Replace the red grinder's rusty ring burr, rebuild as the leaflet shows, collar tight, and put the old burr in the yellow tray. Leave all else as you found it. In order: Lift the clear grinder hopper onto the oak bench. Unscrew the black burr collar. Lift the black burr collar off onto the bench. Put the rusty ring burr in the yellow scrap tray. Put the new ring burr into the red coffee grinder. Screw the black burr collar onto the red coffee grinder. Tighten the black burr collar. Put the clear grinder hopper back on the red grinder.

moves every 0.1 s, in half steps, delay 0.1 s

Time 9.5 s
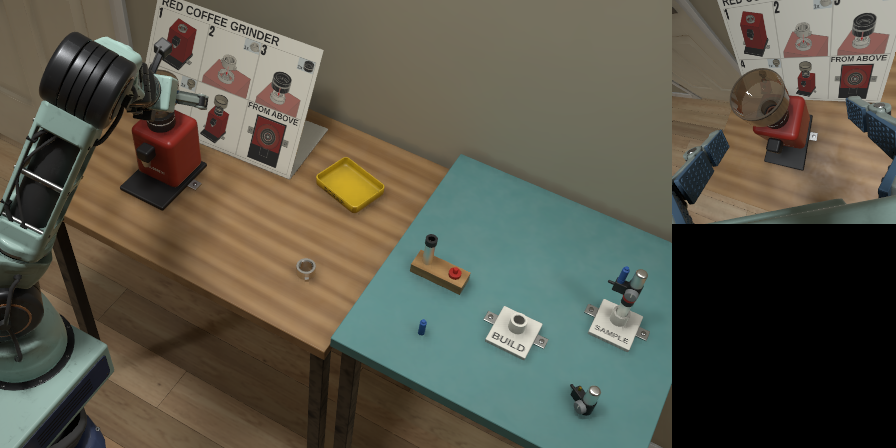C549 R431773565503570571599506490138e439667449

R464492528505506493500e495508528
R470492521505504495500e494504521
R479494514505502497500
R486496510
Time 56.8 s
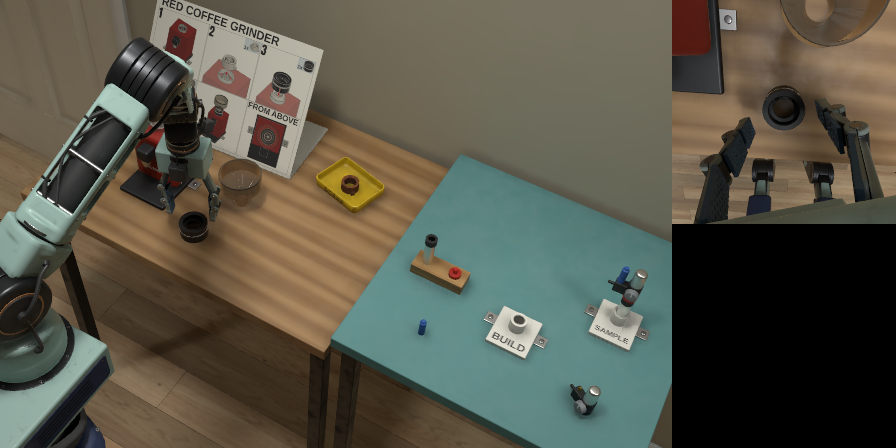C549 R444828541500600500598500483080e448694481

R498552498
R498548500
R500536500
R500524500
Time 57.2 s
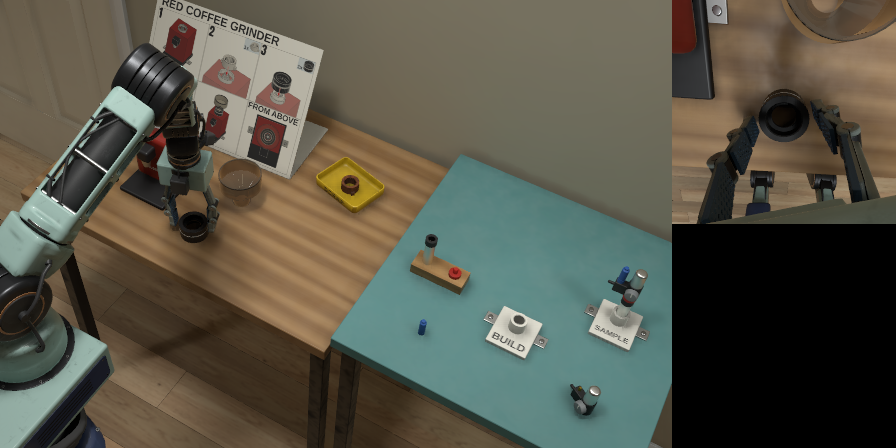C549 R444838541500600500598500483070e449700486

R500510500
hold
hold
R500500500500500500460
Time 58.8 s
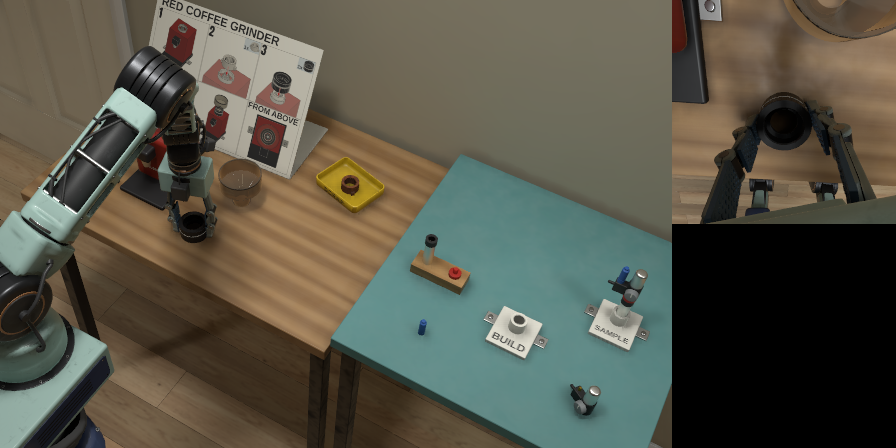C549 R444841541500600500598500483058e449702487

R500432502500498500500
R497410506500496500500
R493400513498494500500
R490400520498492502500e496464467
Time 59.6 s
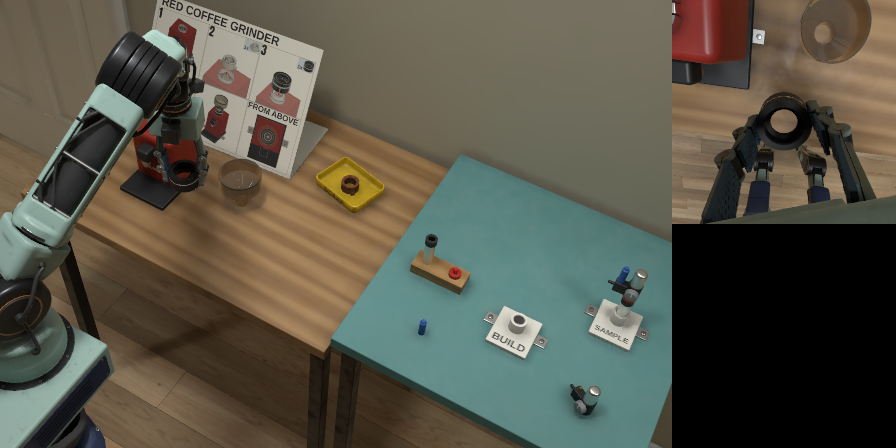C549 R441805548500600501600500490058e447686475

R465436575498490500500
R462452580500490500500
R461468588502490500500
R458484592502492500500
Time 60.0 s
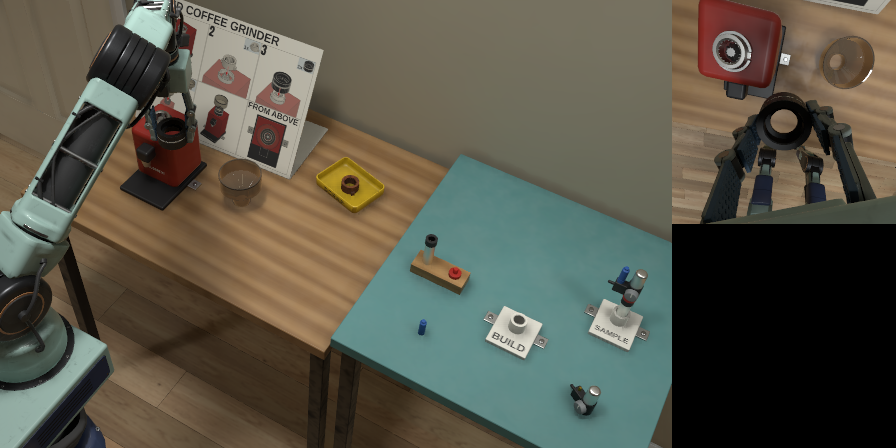C549 R434791563500600499600500498058e442689482

R461510588500494498500
R465532577502496498500
R479542545502496498500
R495540515
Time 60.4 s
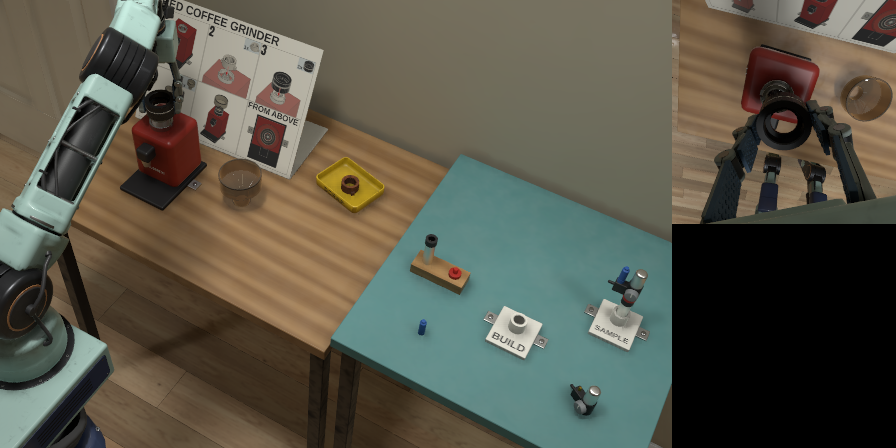C549 R425792582500600499600500503058e434702497

R502526502
R502514498
hold
R500502500
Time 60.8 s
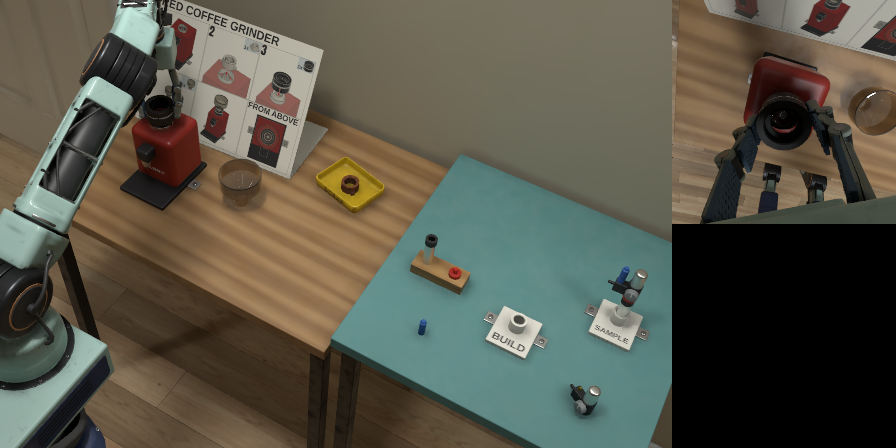C549 R424798584501600500600499504058e433706499

hold
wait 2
R498504500
R498510500
R500514498
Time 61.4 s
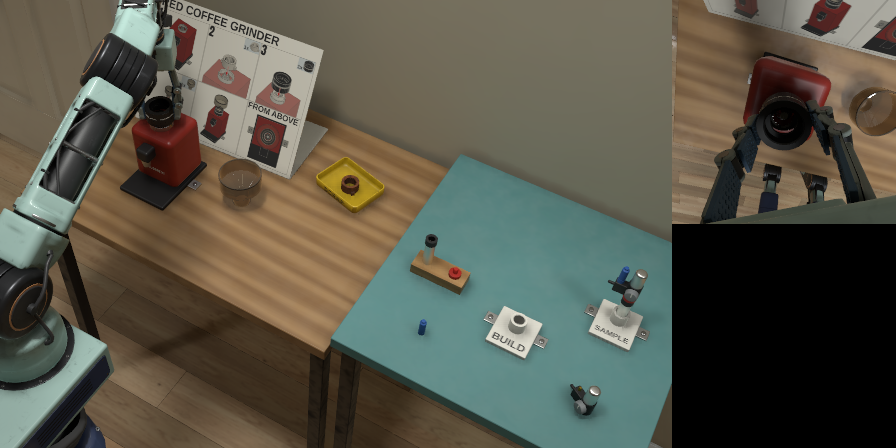C549 R424799584501600500600499504058e433706499

R500510498
hold
hold
R500502502
R500504502
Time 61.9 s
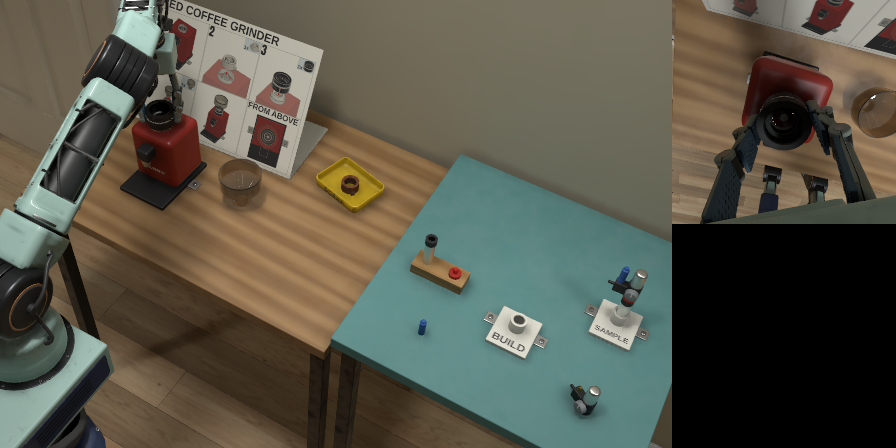C549 R424801584500600500600500504058e434707500

hold
hold
R500504500500522500500
R500504500500544500500
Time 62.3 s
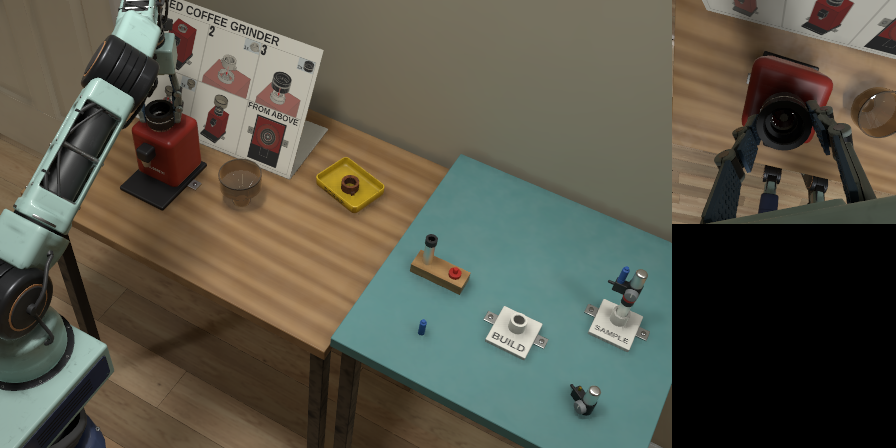C549 R424801584500600500600500502058e433707500

R500504500500562500500
R500504502500576500500
R500504502500590500500
R500504502500604500500
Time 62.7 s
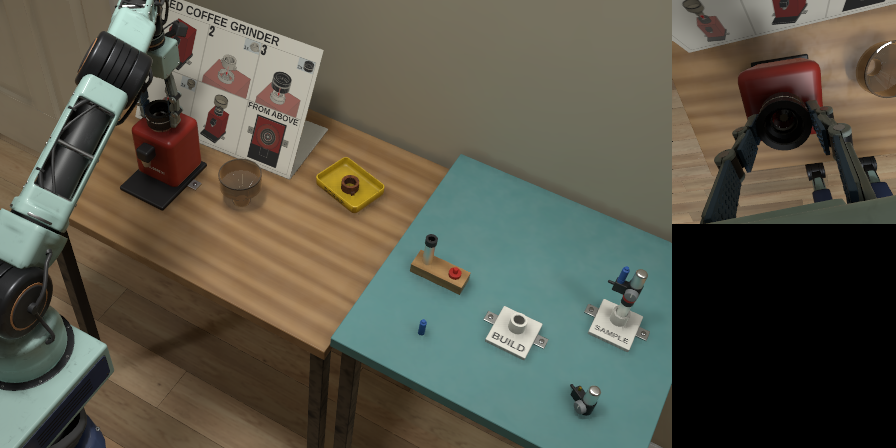C549 R424801584500600500589500454058e431706500

R500504500500608500500
R500504500500608498500
R500504500500610498500
R500504500500608500500
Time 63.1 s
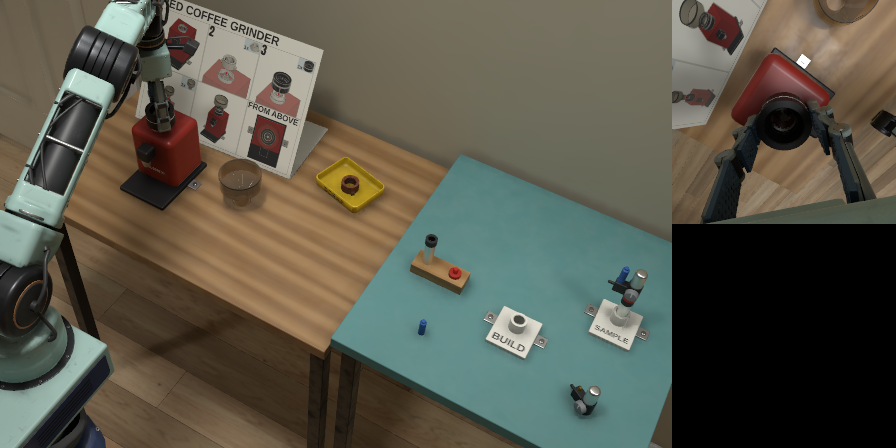C549 R424801584500600500527500404058e427703501

R502504500500610500500
R502504500500610498500
R502502500500608498500
R502502500500610500500
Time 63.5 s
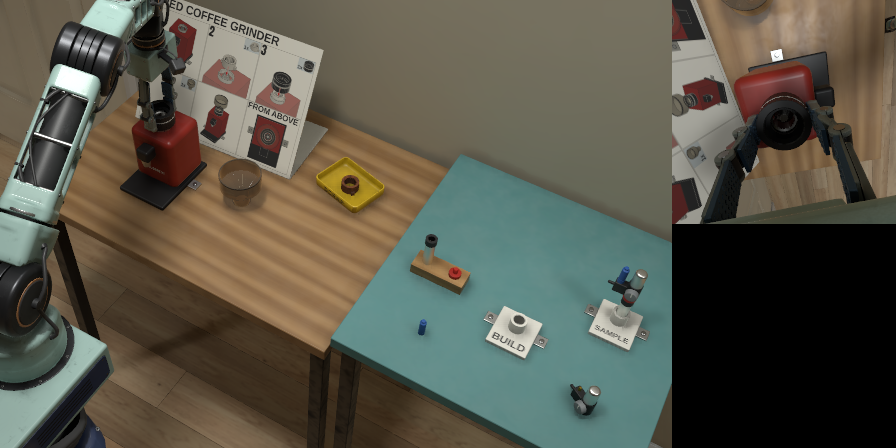C549 R424801584500600500448500415058e422702501

R502502500500610498500
R502502500500610498500
R502502500500608498500
R502502500500608498500
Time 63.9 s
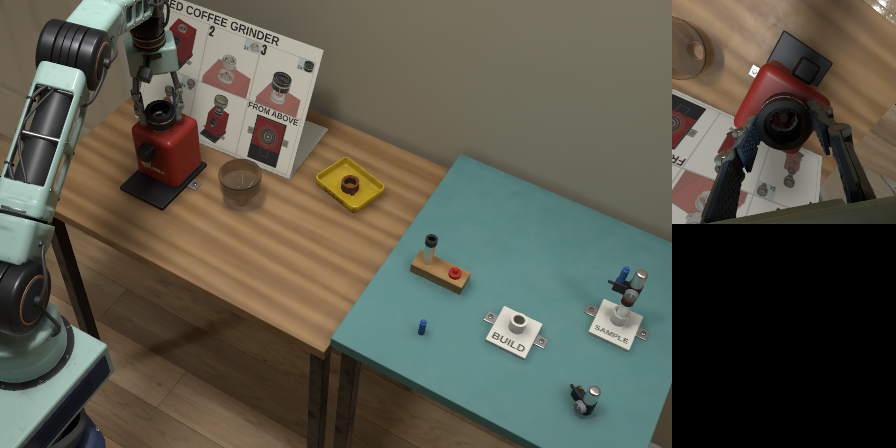C549 R424801584499600500402499482058e417701502

R502502500500608498500
R502502500500608498500
R502502500500610498500
R502502500500610498500
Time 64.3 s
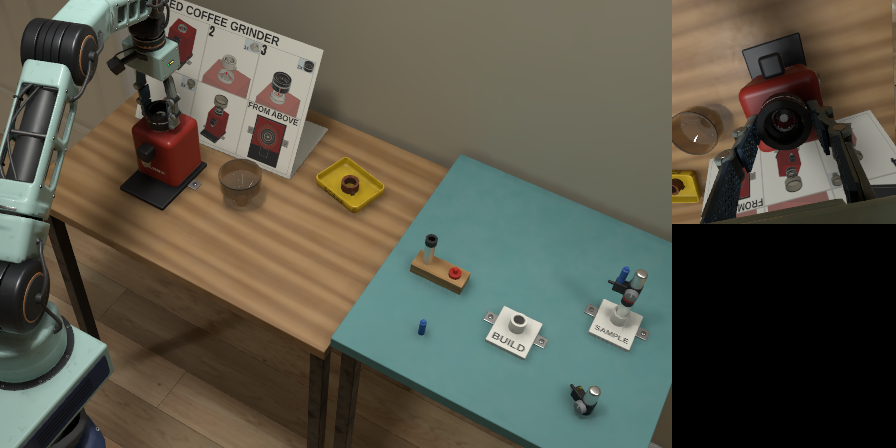C549 R424801584499600500419499559058e412700503

R502500500500608498500
R502500500500608498500
R502500500500608498500
R502500500500608500500
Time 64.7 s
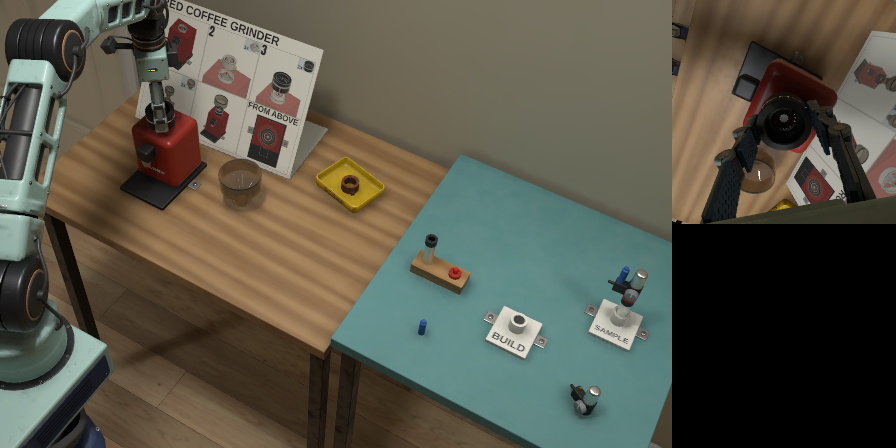C549 R424802584499600500489500599058e407700503

R502500500500608500500
R502500500500606498500
R502500500500608498500
R502500500500610500500
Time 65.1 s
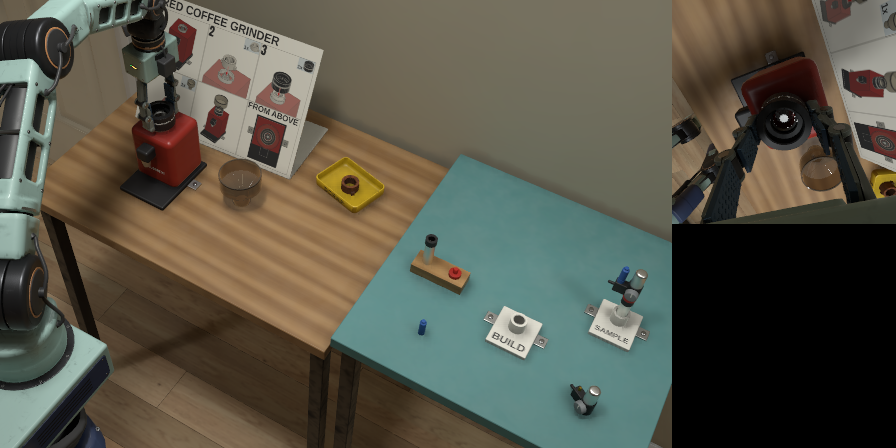C549 R424802583500600501557500582058e401701504

R502500500500608500500
R504500501500604500500
R504498501500580500500
R504498501500554500500
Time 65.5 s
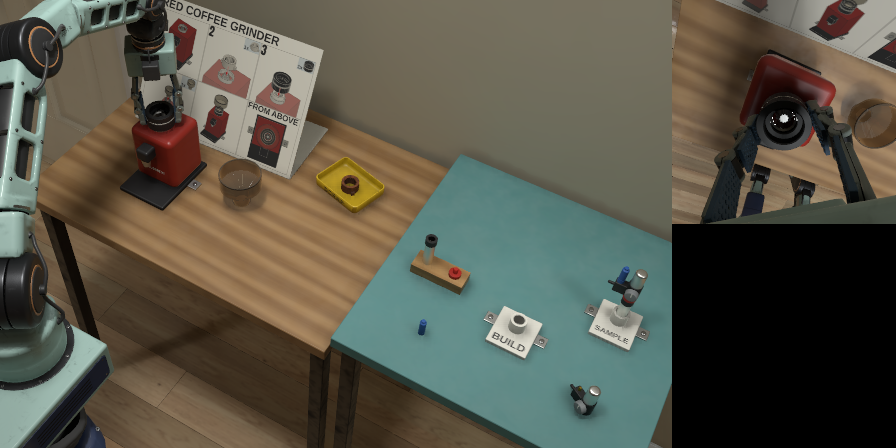C549 R424802583500600500600500508058e396703505

R502498500500542500500
R504498501500540500500
R504500501500538500500e485514505
R504498501500528500500e470522509
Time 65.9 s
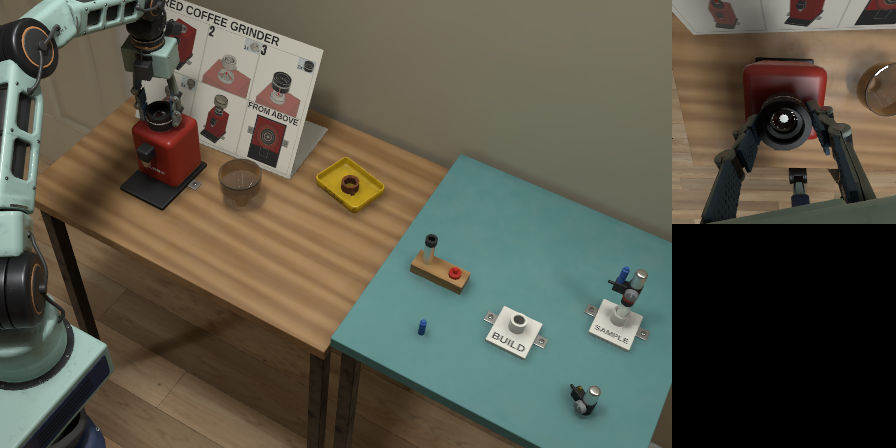C549 R424802583500600500597500475058e394704506

R504498501500514500500
hold
hold
R504498501500500500514
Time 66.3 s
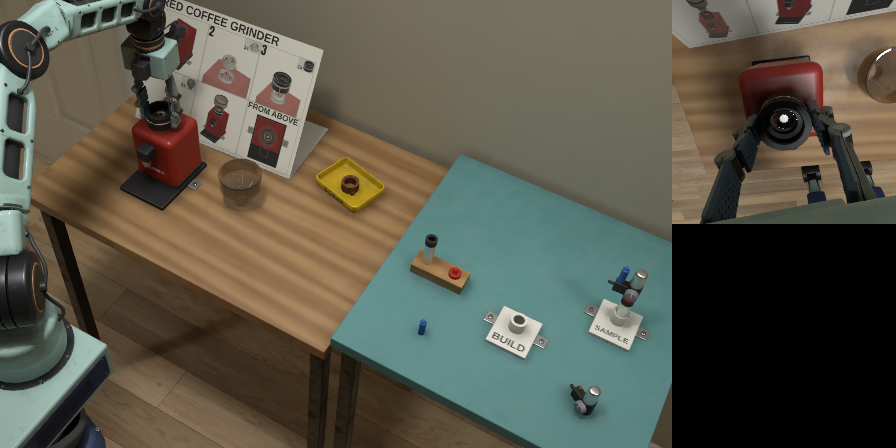C549 R424802583500600500594500466058e390707507

hold
hold
hold
R498502502500474500500
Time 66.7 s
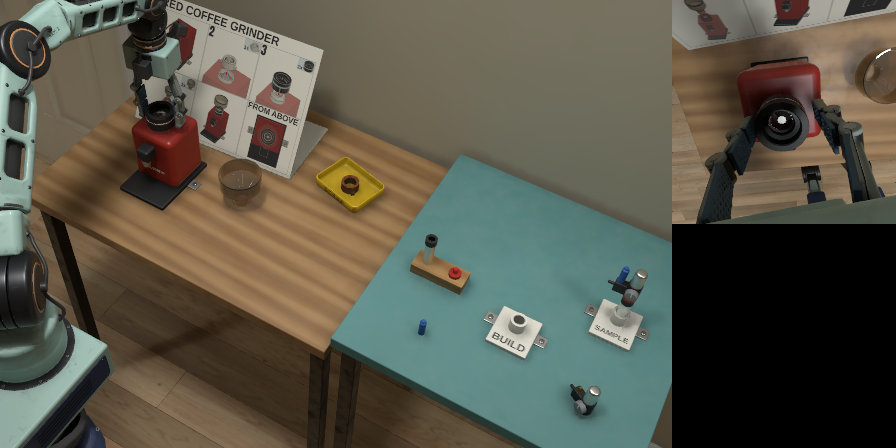C549 R425802584500600500594500465072e390707507

R498500500500430500500
R500500500500400500500
R500500500500390500500
R500500500500390500500
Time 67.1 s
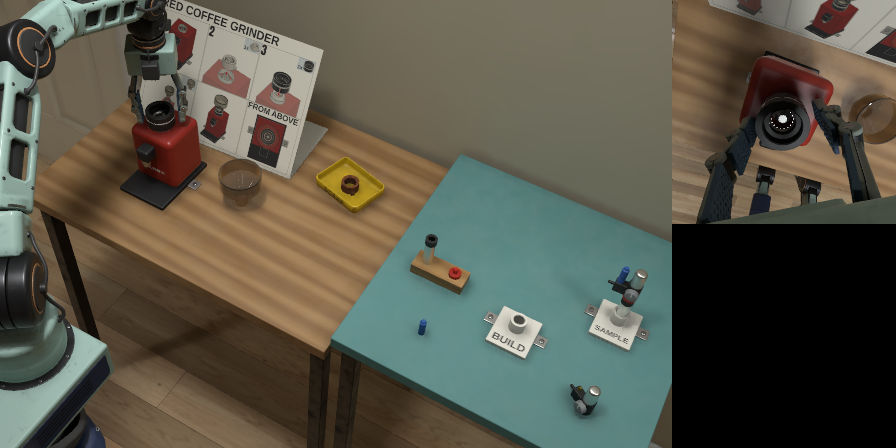C549 R425802584500600500598500521072e393705506

R498498500498392500500
R498500500498392500500
R500500500500390500500
R502500498500390500500
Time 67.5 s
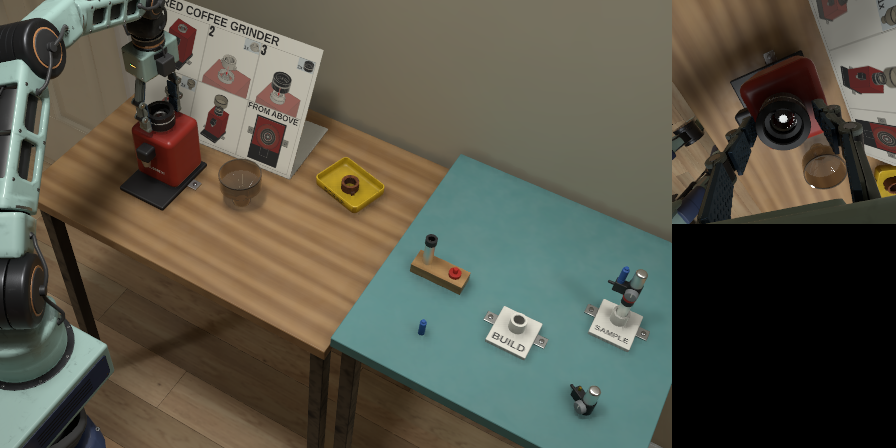C549 R424802584500600500551500586072e398703505

R500500500500390500500
R498500500500390502500
R500500500500392502500
R500500500500390500500
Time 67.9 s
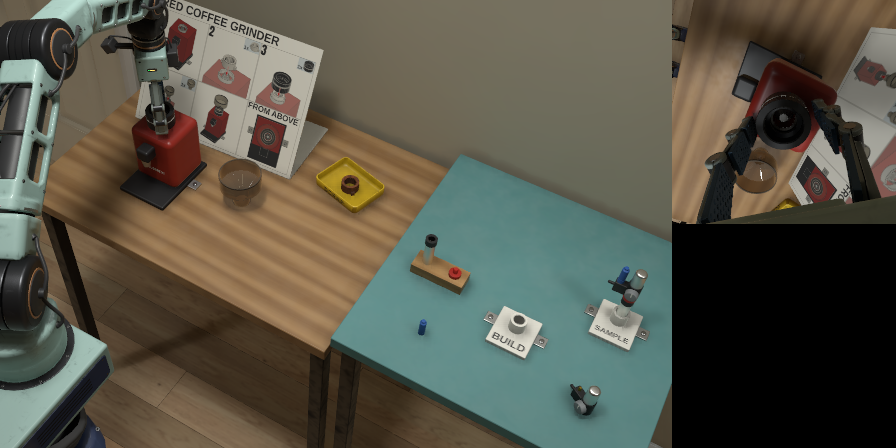C549 R424802584500600500471500596072e403701504

R500500500500392500500
R500500500498392500500e516502499
R500500500500390500500
R498500500500392500500
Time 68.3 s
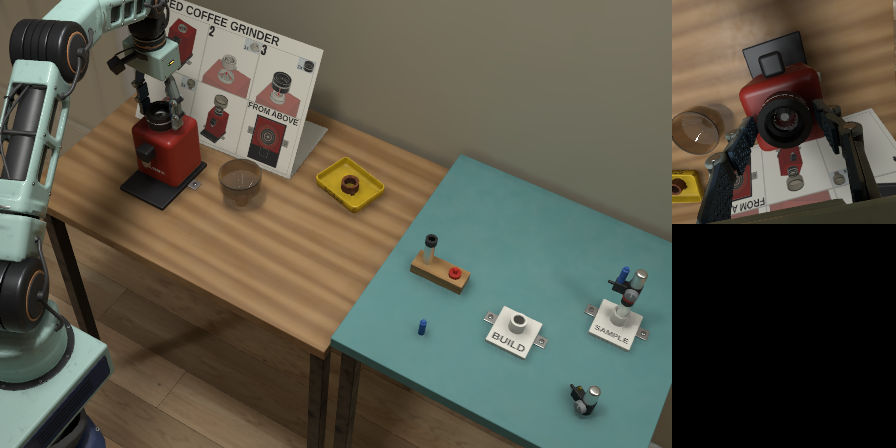C549 R424802584500600500409500542072e408700503

R500498500500390500500
R500500500498390500500
R500502500498390500500
R500502500500392500500
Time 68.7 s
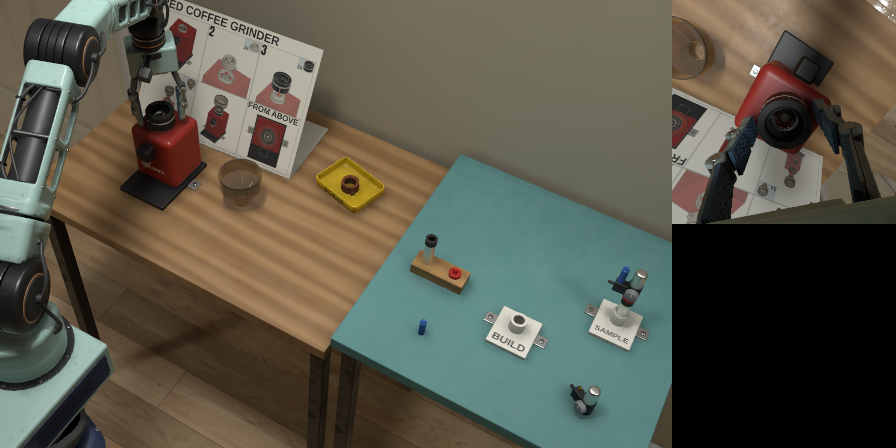C549 R424801584500600500407500462072e413700503

R500500500500390502500
R500498500500390500500
R500500500500392500500
R498500500500390500500
